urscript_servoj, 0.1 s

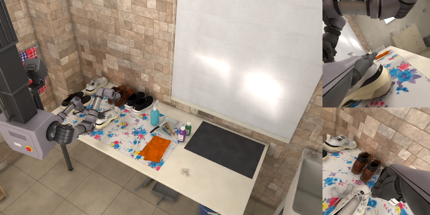R joints 48 -10 71 -3 -78 6, 717 -160 920, 5 14 -99, 100 1 5, 0, tips 13 42 125, 21 50 126, 5 45 63, -12 43 56, -28 40 51. L joints 37 -13 60 56 -92 -73, 552 -58 787, -14 -49 -86, -5 87 -49, 32, tips 56 -104 74, 31 -149 89, 5 -153 102, -20 -145 97, -45 -127 79. Torso joints 370. Base. Camera -801 -1124 2333, 73 25 -64, 35 -94 2
servoj([0.8299, -0.1741, 1.2407, -0.0546, -1.3692, 0.1127]) # right
rq_move(255) # right
set_thumb([0.013, 0.042, 0.125]) # right
set_index([0.021, 0.050, 0.126]) # right
set_middle([0.005, 0.045, 0.063]) # right
set_ring([-0.012, 0.043, 0.056]) # right
set_little([-0.028, 0.040, 0.051]) # right
servoj([0.6545, -0.2295, 1.0451, 0.9798, -1.6024, -1.2754]) # left
rq_move(170) # left
set_thumb([0.056, -0.104, 0.074]) # left
set_index([0.031, -0.149, 0.089]) # left
set_middle([0.005, -0.153, 0.102]) # left
set_ring([-0.020, -0.145, 0.097]) # left
set_little([-0.045, -0.127, 0.079]) # left
set_torso([0.370])
set_base([0.000, 0.000, 0.0000])

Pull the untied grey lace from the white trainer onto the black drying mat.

servoj([0.8295, -0.1782, 1.2732, -0.0631, -1.3964, 0.1142]) # right
set_thumb([0.017, 0.064, 0.117]) # right
set_index([0.019, 0.030, 0.116]) # right
set_ring([-0.012, 0.044, 0.055]) # right
set_little([-0.027, 0.040, 0.051]) # right
servoj([0.6481, -0.2442, 1.0340, 0.9151, -1.6119, -1.2595]) # left
rq_move(208) # left
set_thumb([0.046, -0.107, 0.074]) # left
set_index([0.022, -0.146, 0.090]) # left
set_middle([0.005, -0.153, 0.103]) # left
set_ring([-0.010, -0.128, 0.113]) # left
set_little([-0.043, -0.128, 0.076]) # left
set_base([0.000, 0.000, 0.0005])
